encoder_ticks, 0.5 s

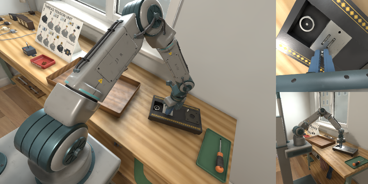R joints -7 54 -34 98 44 41 67, 569 -158 63, 0 0 -100, 89 -46 0, 7. Torso joints 533. Base. Camera 3 -196 662, 66 29 -69, 55 -81 18
1970,2664,1660,3168,2545,2520,2810,7,533,0,0,2048

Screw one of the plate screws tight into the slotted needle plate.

1886,2722,1529,3170,2688,2592,3429,0,533,0,0,2048
